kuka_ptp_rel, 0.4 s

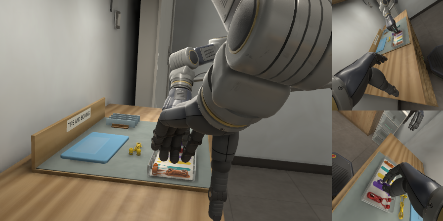R joints 43 82 -101 104 102 -50 -39, 390 -41 64, -1 1 -100, -2 100 1, 8, tips 15 34 124, 24 57 126, 6 58 125, -10 42 56, -22 41 51. L joints 16 107 113 90 -96 -115 -164, 349 393 145, 8 -18 -98, -40 89 -20, 96, tips 15 12 123, 21 -106 124, 4 -106 125, -13 -107 122, -28 -104 102. Torso joints 509. Base. Camera 358 780 313, 10 -97 -21, -99 -11 8

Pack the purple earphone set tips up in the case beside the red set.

R: PTP_REL {A1 0.13, A2 -2.41, A3 -2.01, A4 -1.02, A5 -2.00, A6 1.24, A7 -1.20}
R: GRIP(0.0)
